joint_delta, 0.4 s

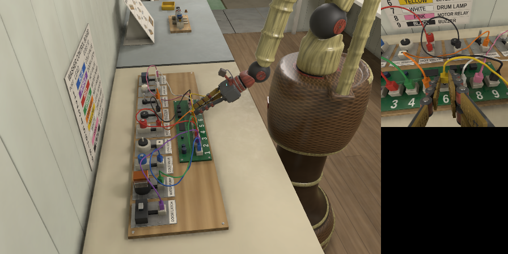R joints -32 -21 91 97 -154 43 -6, 491 194 78, 80 16 -58, 19 -98 -1, 16. Torso joints 292. Base. Camera 358 1230 807, 12 -78 -62, -99 -15 -1

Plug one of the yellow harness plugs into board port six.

R500512511485496508506484 B500500500
